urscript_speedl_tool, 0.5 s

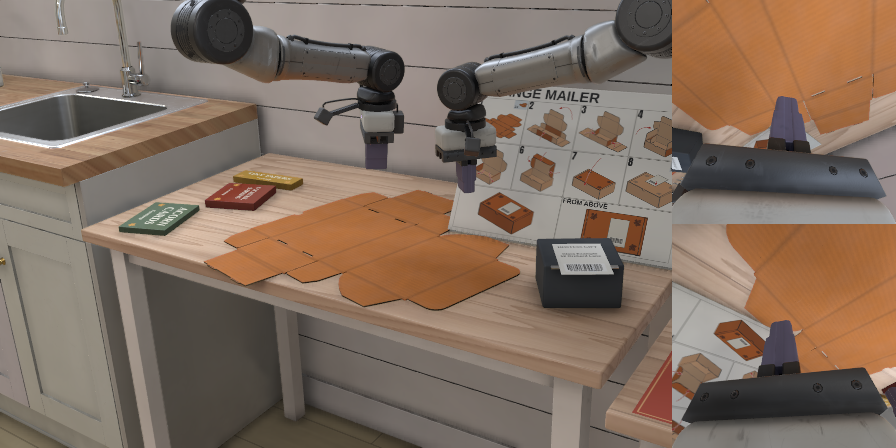R 202 476 1374, 1 100 -2, -99 1 -15, 0. L 48 451 1454, -5 100 3, -5 -3 100, 0. Base. Camera 1395, -2 36 93, 100 6 0

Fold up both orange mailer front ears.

speedl(in_tool([0.000, 0.000, 0.000, 0.00, 0.00, 0.00]), a=5) # right
rq_move(255) # right
speedl(in_tool([0.000, 0.000, 0.000, 0.00, 0.00, 0.00]), a=5) # left
rq_move(255) # left
set_base([0.137, 0.218, -0.663])
